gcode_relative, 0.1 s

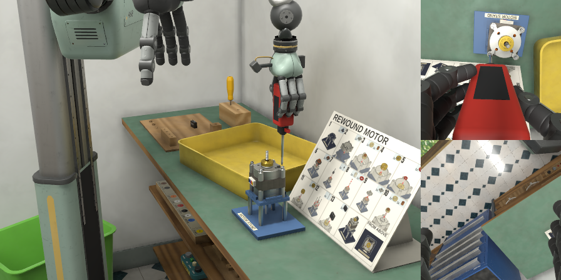R 362 -560 1349, 0 0 -100, 0 100 0, 126, tips 0 -75 145, 23 74 147, 0 74 147, -23 74 147. L 518 -29 1132, -1 0 -100, -53 85 0, 35, tips 0 27 145, 23 -24 146, 0 -26 146, -23 -23 146. Base. Camera 628 -1426 1528, -20 92 -32, 98 20 -3

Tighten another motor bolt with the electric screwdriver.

T2 G91 G1 X0.4 Y-0.2 Z-2.3 A0.0 B0.0 C0.0 S20.7
